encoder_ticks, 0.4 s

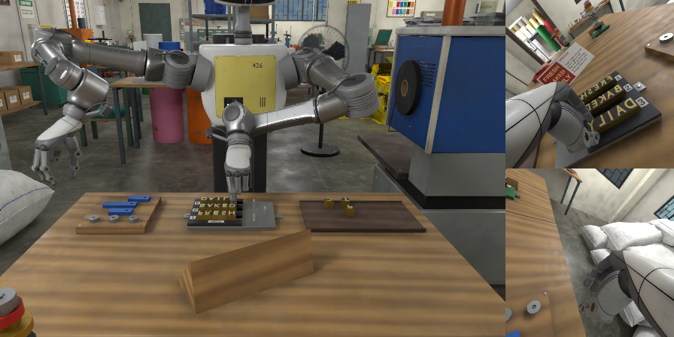R joints 56 99 -60 111 -118 76 -93, 525 -520 133, 0 0 -100, 61 -79 0, 29, tips 15 28 134, 25 73 135, 7 73 135, -11 44 72. L joints 82 24 -96 123 37 -90 119, 506 -89 37, 2 -1 -100, -100 9 -2, 9, tips 16 -32 134, 17 -67 136, 7 -48 68, -11 -47 60. Torso joints 653. Base. Camera 1478 -184 478, -93 14 -34, 15 99 0
2686,3172,1366,3310,706,2908,994,29,15,28,134,25,73,135,7,73,135,-11,44,72,2984,2324,953,3451,2464,1026,3397,9,16,-32,134,17,-67,136,7,-48,68,-11,-47,60,653,0,0,2048

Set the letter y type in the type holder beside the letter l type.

2676,3170,1363,3252,844,2857,836,23,15,34,133,25,70,134,7,71,134,-11,43,70,2983,2324,952,3450,2462,1026,3398,0,16,-31,134,17,-66,136,7,-48,68,-11,-46,60,653,0,0,2048
